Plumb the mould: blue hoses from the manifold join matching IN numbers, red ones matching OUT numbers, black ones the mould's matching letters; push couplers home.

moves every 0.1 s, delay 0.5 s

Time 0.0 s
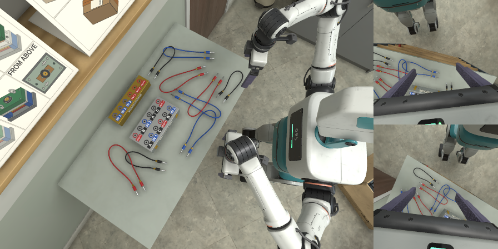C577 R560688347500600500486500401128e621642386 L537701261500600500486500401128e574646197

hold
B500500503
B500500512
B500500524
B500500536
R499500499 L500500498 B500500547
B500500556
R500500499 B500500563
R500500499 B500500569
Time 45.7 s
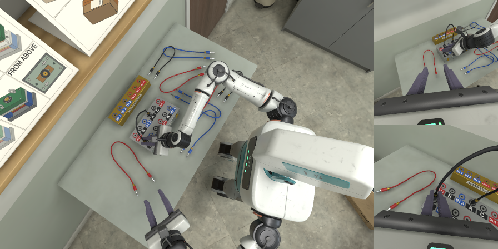C577 R447745282429570507510500600013e529685342 L470695224457570556579500561050e517701136

R503535502
hold
hold
hold
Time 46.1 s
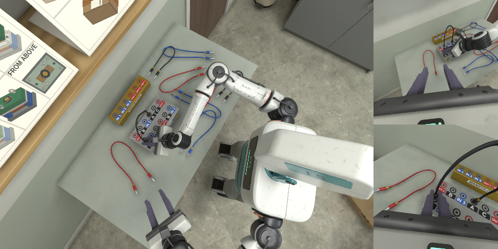C577 R447748282429570508510499599013e529687342 L471694223457570556579500561050e518701136

R502515501500500496500
R500501501500500500500e501495500
R500497500500500501500
hold
hold
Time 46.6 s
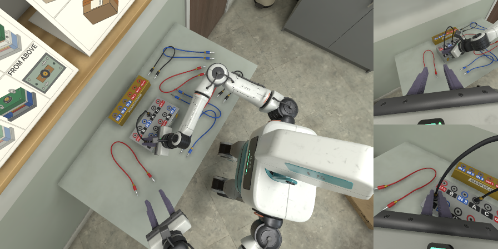C577 R447750282429570507510500600013e528689342 L471695223457570556579500561050e518701136

hold
R500497500500500500512
hold
hold
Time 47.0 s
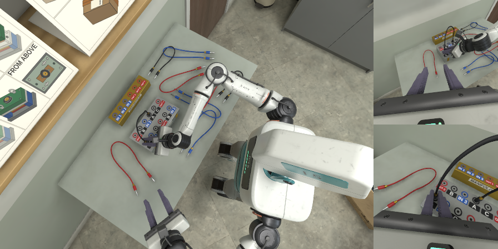C577 R447750282429570507510500600013e529688342 L470695224457571556579500561050e517701136

hold
hold
R501502500
hold
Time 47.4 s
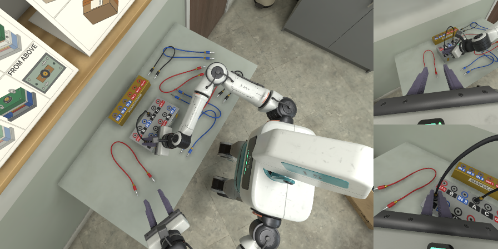C577 R447750282429570507510500600013e529688342 L470695224457571556579500561050e517701136

R503498500
R508493499
R514486498
R519480498
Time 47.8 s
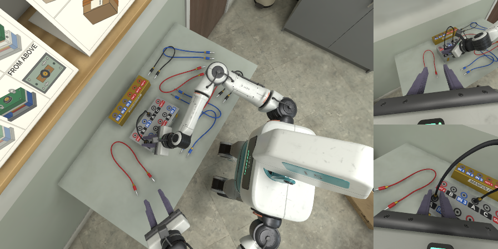C577 R447749282429570507510500600025e529687342 L470695224457570556579500561050e517701136

R523475499
R526474502500501500505
R523478511500504499500
R518485522499507498500
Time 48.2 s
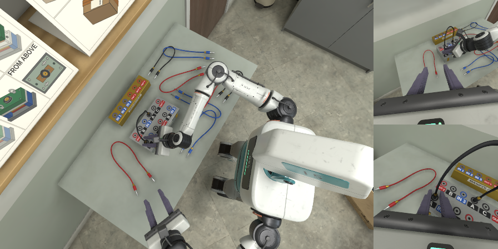C577 R448748282429570507510500600025e529686343 L470695224457571556579500561050e517701136

R512494536499510497500e515493520
R507499547498512497500e517497522
R505503552498514497500e518501524
R505505554498514497500e518504522
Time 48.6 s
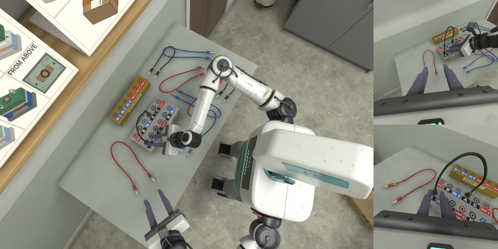C577 R458737281429570507510500599025e533680346 L470695224457570556579500561050e517701136

R505504554498514497500e519505522
R505504554498514496500e519505520
R505505554498515496500e518504518
R505504554498515497500e517506516
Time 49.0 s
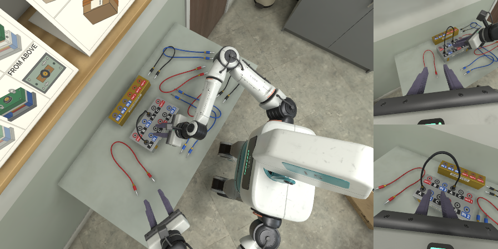C577 R464733296432572515524502597030e539677354 L470695224457570556579500561050e518701136

R506504553498514497500e518505515
R506505553498514497500e517504513
R505504554498514497500
R506504553498514497500
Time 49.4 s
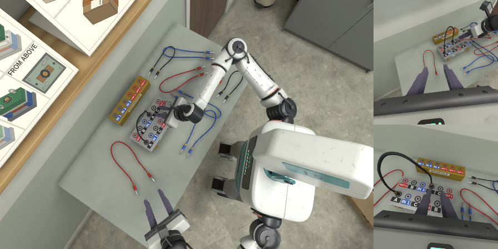C577 R466735320441576526544503590030e547679365 L470695224457570556579500561050e518701136

R506504553498514497500
R505504553498514497500
R506504552498514497500
R506504551498514497500e503500502
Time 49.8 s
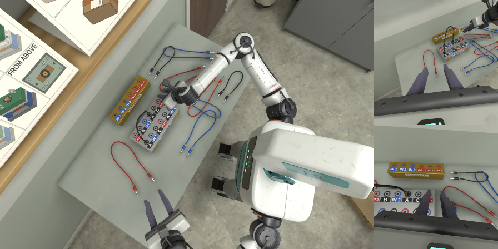C577 R468737344451580535563504578030e555682372 L470695224457570556579500561050e517701136

R505503547498513497500
R505502540499511498500
R504502528500508498500
R502501517500505499500
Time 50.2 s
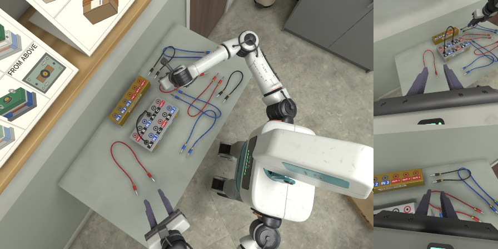C577 R470739364462583541576503565030e561684376 L470695224457570556579500561050e517701136

R500500507
hold
hold
hold
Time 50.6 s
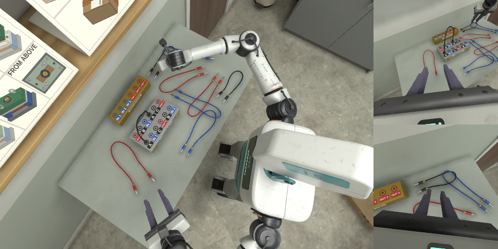C577 R473741388476586544589501546030e562685376 L470695224457571556579500561050e518701136

hold
R498507504500500500540
R495516510500500500540
R491531517500500500540
R489541522500500500540
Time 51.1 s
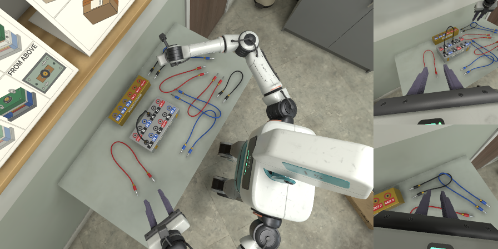C577 R473741392479587545591500542030e561685376 L470695224457571556579500561050e518701136

R490545522500500500540
R491542518500499500532
R495535511
R498527505
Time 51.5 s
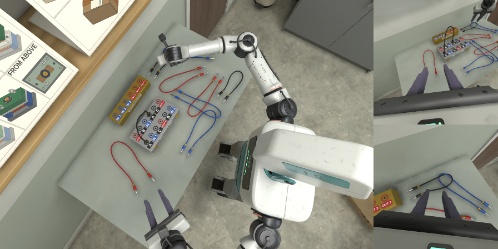C577 R471746395479587545591500542051e560687376 L470695224457570556579500561050e518701136

R499517502
R499509500
hold
hold
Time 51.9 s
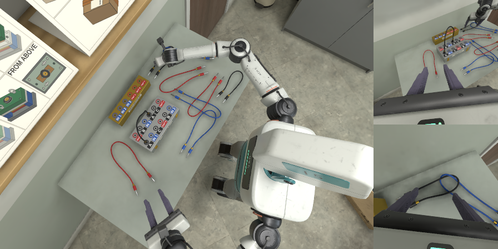C577 R467765404479587545591500543110e556695374 L470695224457571556579500561050e518701136

R500503500500500500490
R500503500500500500490
R500503500500500500490
hold
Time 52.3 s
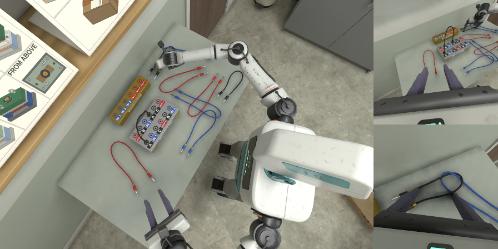C577 R467770405479587545590500543110e555698374 L470695223457570556579500561050e518701136

R500503500500500500490
R500503500499500500490
R500503500499500500490
hold
hold
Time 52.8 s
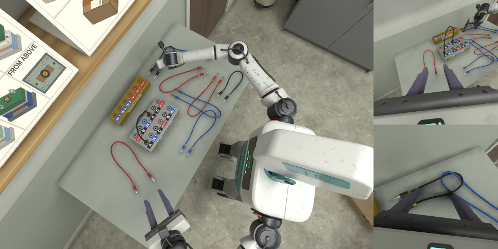C577 R467770405479586546590500543101e555698374 L470695223457570556579500561050e518701136

R500503500500500500460
R500503500500500500460
R500503500500500500460
R500503501499500500460
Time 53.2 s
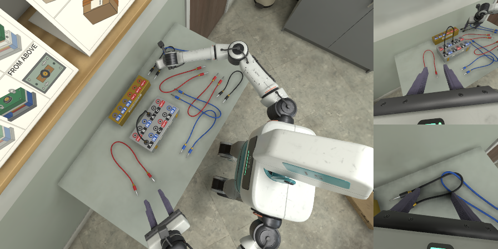C577 R467770405479587545590500543100e555698374 L470695223457570556579500561050e518701136

R500503501499500500490
R500503500500500500494
R499503500500500500494
R499503500500500500494
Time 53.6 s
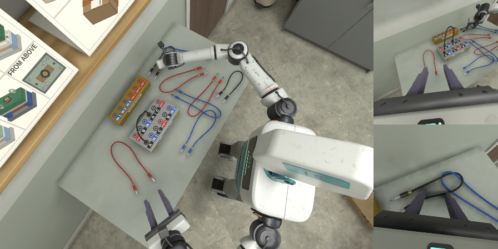C577 R467770404479586546590500543052e555698374 L470695223457570556579500561050e518701136

hold
R501503501500500500480
hold
R500503500499500499500
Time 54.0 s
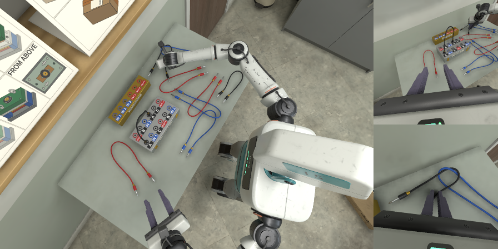C577 R467770405479586545591500542012e555698374 L470695223457570556579500561050e518701136

hold
hold
R500501500
R500499500500499500500
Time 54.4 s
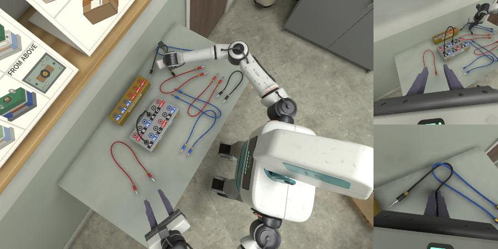C577 R467770405478586546591500542004e555698374 L470695223457570556579500561050e518701136

R500493501501498501500
R501487501501498501500e505491503
R501482501501497501500
R501478501502496501500
R502474502503495502500
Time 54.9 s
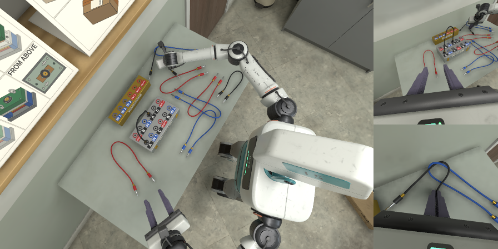C577 R467770405479587545591500542004e555698374 L470695223457570556579500561050e518701136

R503470502503494502500
R504466502503492503500
R504462503504491504500
R505457504504490504500
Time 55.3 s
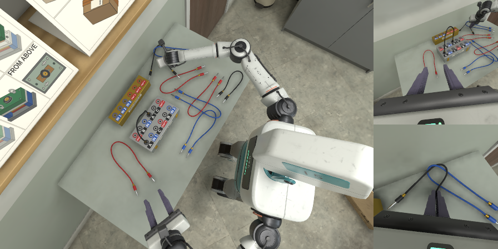C577 R467766405476586546589500546004e557696375 L470695224457571556579500561050e518701136

R505454504505489505500
R506452504505487506500
R507450504505487506500e530493507
R508449504505486506500e530495506
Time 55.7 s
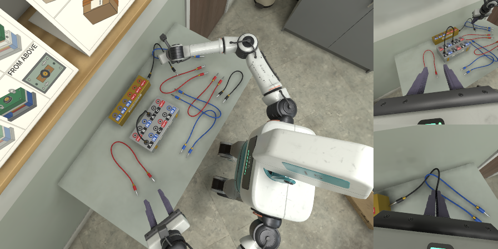C577 R468753406469583547584501554004e564692379 L470695224457571556579500561050e518701136

R507450503506485507500e528498505
R508451504506485508500
R508453504505486507500
R508456504505487507500
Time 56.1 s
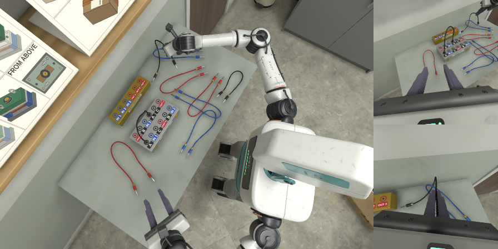C577 R471733407454576546573503568004e576689383 L470695224457571556579500561050e518701136

R507460503505488507500
R507464502504489506500
R506468502503490505500
R505473502503491504500
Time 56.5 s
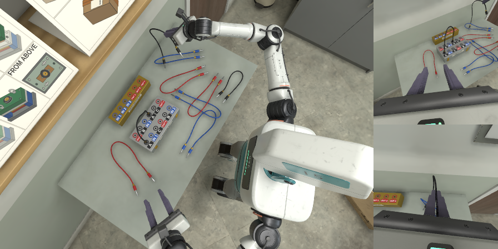C577 R474710409437566540556504583004e589687385 L470695224457571556579500561050e518701136

R504477501503493504500
R503482501502495503500
R503487501501496502500
R502491501501497502500
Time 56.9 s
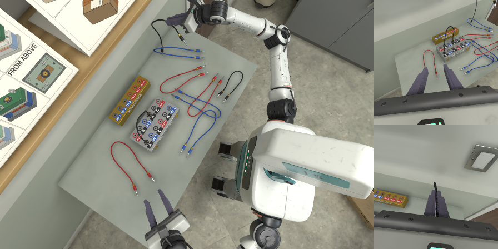C577 R478692410424557531539502592004e596688386 L470695224457571556579500561050e518701136

R501494501
hold
hold
hold
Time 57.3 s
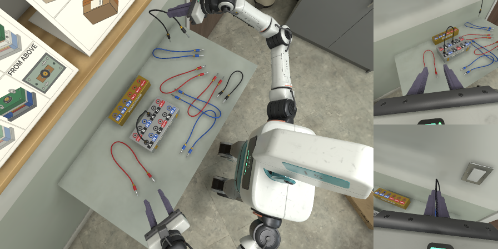C577 R480682411418552524529501596004e597688386 L470695224457571556579500561050e518701136

hold
hold
hold
hold
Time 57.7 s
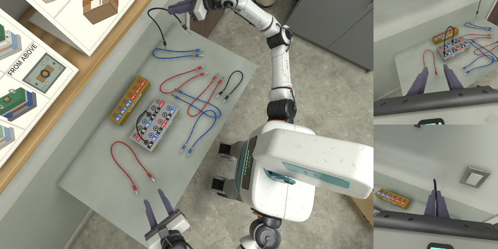C577 R480679411416550522526500597004e598688386 L470695224457571556579500561050e518701136

hold
hold
hold
hold
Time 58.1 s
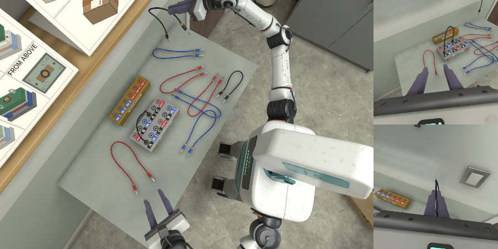C577 R480679411416550523526500597004e598688386 L470695224457571556579500561050e518701136

hold
hold
hold
hold
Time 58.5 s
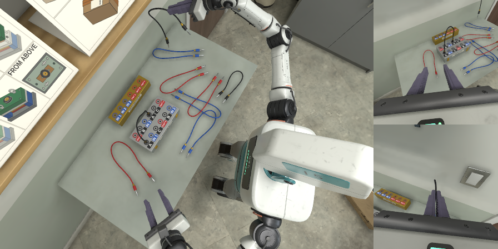C577 R480679411416550523526500597004e598688386 L470695224457571556579500561050e518701136

hold
hold
hold
hold
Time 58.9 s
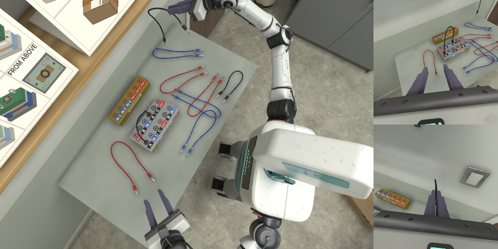C577 R480679411416550523526500597004e598688386 L470695224457571556579500561050e518701136

hold
hold
hold
hold
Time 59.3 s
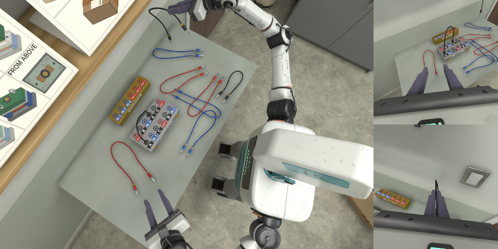C577 R480679411416550523526500597004e598688386 L470695224457571556579500561050e518701136

hold
hold
hold
hold
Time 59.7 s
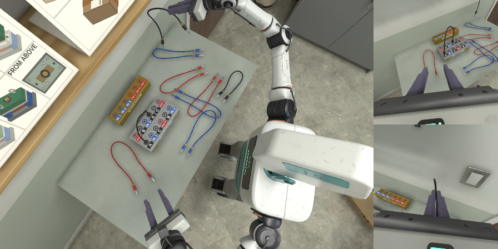C577 R480679411416550523526500597004e598688386 L470695224457571556579500561050e518701136

hold
hold
hold
hold
